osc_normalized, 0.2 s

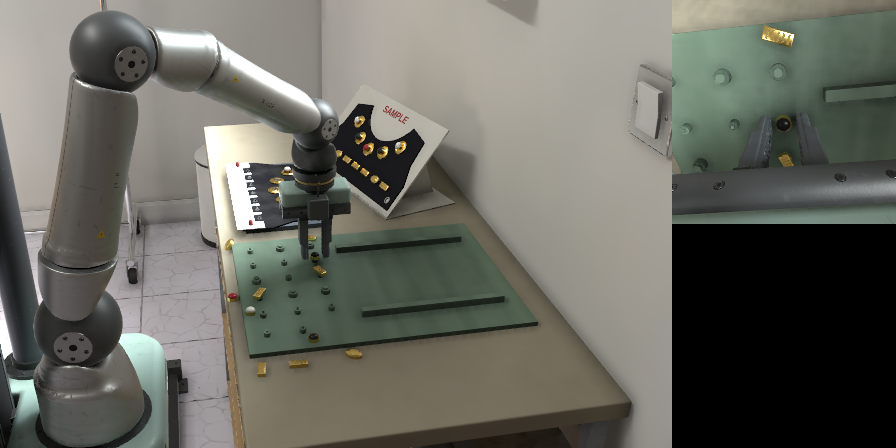R 402 186 30, 0 0 -100, 100 0 0, 24. Camera 213 -959 671, 17 87 -45, 98 -19 0

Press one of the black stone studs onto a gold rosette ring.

[0.001, 0.000, -0.005, 0.000, 0.000, 0.000, 0.57]
